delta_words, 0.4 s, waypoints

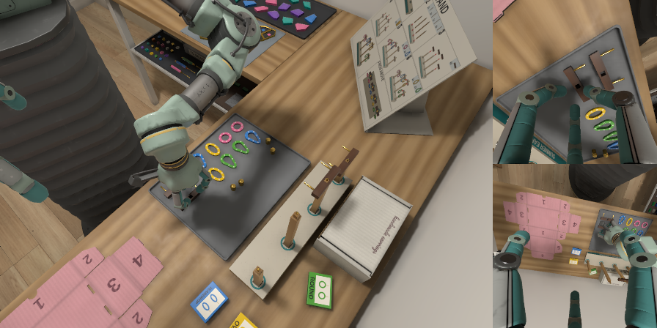R -290 254 167, 0 100 0, 87 0 50, 142, tips 0 -82 147, 71 41 147, -71 41 147. L -160 636 308, 0 100 0, -76 0 65, 31, tips 0 24 146, 20 -12 146, -20 -12 147. Base. Camera 690, -3 86 52, 100 3 0

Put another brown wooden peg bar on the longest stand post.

R right 0 tipaway 0 L down 34 away 1 tipaway 0 open 1t500500500i500500500m500500499 B500500500
